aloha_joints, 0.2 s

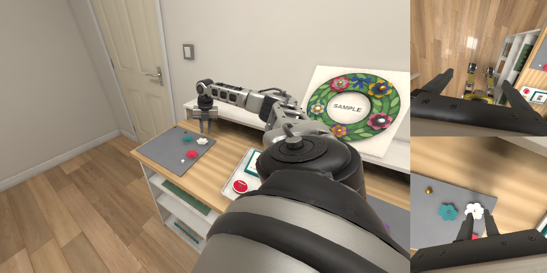R joints 60 77 -57 73 83 -92 54, 414 -556 73, 0 0 -100, -86 -50 0, 24. L joints 150 22 -120 83 -36 97 -130, 390 106 395, 0 0 -100, 0 -100 0, 110. Torso joints 376. Base. Head -56 35. Camera 90 -73 446, 46 -68 -57, -83 -56 0
[2.624, 0.379, -2.086, 1.457, -0.635, 1.698, -2.266, 1.00, 1.052, 1.336, -0.999, 1.273, 1.442, -1.601, 0.943, 0.22, 0.376, 0.000, 0.000, 0.000, -0.977, 0.612]

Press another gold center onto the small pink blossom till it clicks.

[2.626, 0.380, -2.086, 1.459, -0.635, 1.698, -2.265, 1.00, 1.051, 1.339, -0.999, 1.275, 1.443, -1.600, 0.943, 0.22, 0.376, 0.043, 0.000, 0.002, -0.976, 0.612]
